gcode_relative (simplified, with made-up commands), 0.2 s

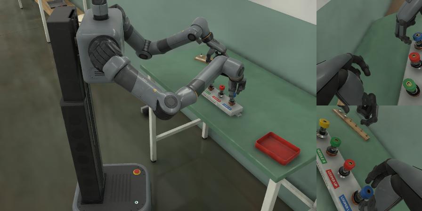R 646 -46 94, 0 0 -100, 56 83 0, 40, tips 16 18 124, 26 75 124, 6 75 124, -13 40 66. L 600 161 147, 0 -1 -100, -98 19 0, 24, tips 17 -18 108, 26 -74 109, 6 -44 75, -13 -40 67. Base. Camera 238 -1312 946, 3 81 -58, 100 -4 -1

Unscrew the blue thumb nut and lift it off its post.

T1 G91 G1 X4.4 Y5.9 Z-1.0 A0.0 B0.0 C0.0 S39.9
T2 G91 G1 X0.0 Y0.0 Z0.0 A0.0 B0.0 C0.0 S24.0
